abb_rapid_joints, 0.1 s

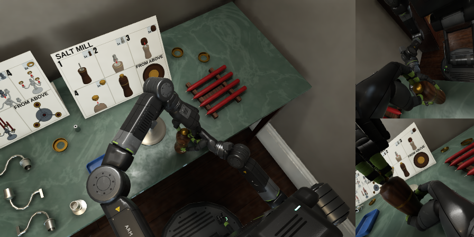R joints -5 10 -12 124 -151 42 -121, 437 -55 61, 32 89 -34, 94 -34 0, 38, tips 15 20 124, 24 72 125, 6 74 125, -10 43 56, -22 42 51. L joints 92 7 -81 65 122 -93 -80, 439 -55 178, 0 0 -100, 78 62 0, 30, tips 15 -24 124, 24 -69 126, 7 -69 125, -10 -41 65, -22 -39 60. Torso joints 276. Base. Camera 170 187 1055, 33 -25 -91, -50 -86 6
T_ROB_R: MoveAbsJ [-4.8,10.3,-12.3,123.9,-150.5,41.7,-121.5], vmax, fine, tool0;
T_ROB_R: g_MoveTo 37.8;
T_ROB_R: Set_thumb [14.8,20.1,124.2];
T_ROB_R: Set_index [23.8,72.1,125.2];
T_ROB_R: Set_middle [5.6,73.7,125.1];
T_ROB_R: Set_ring [-10.3,43.0,56.1];
T_ROB_R: Set_little [-22.2,42.1,51.0];
T_ROB_L: MoveAbsJ [92.3,6.9,-80.7,65.1,122.4,-92.5,-80.2], vmax, fine, tool0;
T_ROB_L: g_MoveTo 29.7;
T_ROB_L: Set_thumb [15.0,-24.4,124.2];
T_ROB_L: Set_index [23.8,-69.2,125.7];
T_ROB_L: Set_middle [6.6,-69.2,125.0];
T_ROB_L: Set_ring [-10.1,-40.7,65.5];
T_ROB_L: Set_little [-21.6,-38.8,59.7];
Set_torso [275.5];
Set_base [0.0,0.0,0.0];

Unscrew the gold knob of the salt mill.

T_ROB_R: MoveAbsJ [-4.8,10.3,-12.3,123.9,-150.6,41.5,-121.6], vmax, fine, tool0;
T_ROB_R: g_MoveTo 23.2;
T_ROB_R: Set_thumb [17.5,54.7,112.2];
T_ROB_R: Set_index [21.5,53.3,119.5];
T_ROB_R: Set_middle [5.1,57.3,119.8];
T_ROB_R: Set_ring [-10.6,42.5,55.6];
T_ROB_R: Set_little [-21.8,42.1,51.1];
T_ROB_L: MoveAbsJ [92.4,6.3,-80.8,64.4,122.2,-93.7,-81.5], vmax, fine, tool0;
T_ROB_L: g_MoveTo 29.9;
T_ROB_L: Set_thumb [14.4,-23.8,124.2];
T_ROB_L: Set_ring [-10.2,-40.7,64.7];
T_ROB_L: Set_little [-21.3,-38.8,59.7];
